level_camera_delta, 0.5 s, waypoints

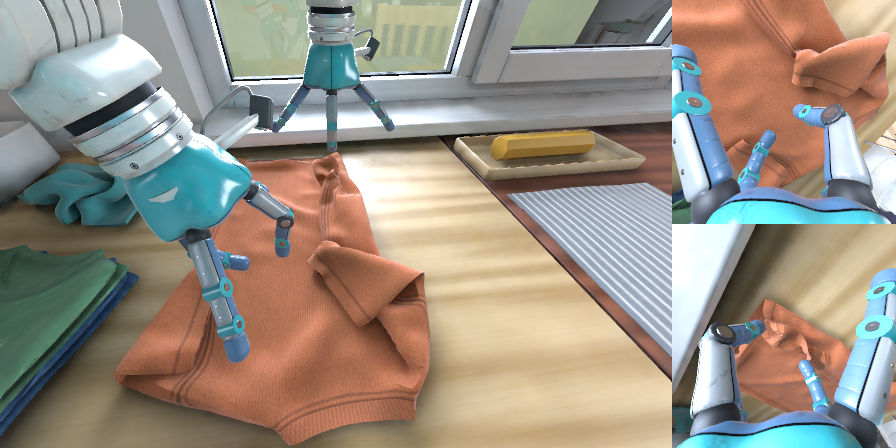R -7 179 396, 0 100 2, 1 2 -100, 58, tips 0 -36 123, 96 0 109, 0 35 123, -94 0 110. L -80 200 155, 33 94 4, 94 -33 12, 32, tips 0 23 123, 96 0 109, 0 -23 123, -96 0 109. Base. Head -8 45. Camera 254, 0 71 71, 100 0 0

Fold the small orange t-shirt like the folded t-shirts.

R555463469497524500501t500500500i500500500m500500500r497500497 L488453491498500508505t500503500i500500500m500496500r500500500 B500500500 E499500
